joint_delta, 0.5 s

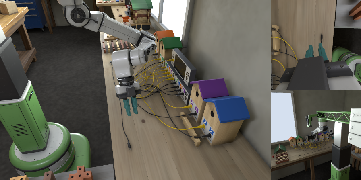R joints -10 63 93 127 -51 -84 -36, 518 -359 160, 9 -41 -91, -98 -21 0, 21. Torso joints 527. Base. Camera 422 -940 712, 15 79 -60, 98 -19 0

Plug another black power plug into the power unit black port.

R562450575364551624614500 T501 B500500500
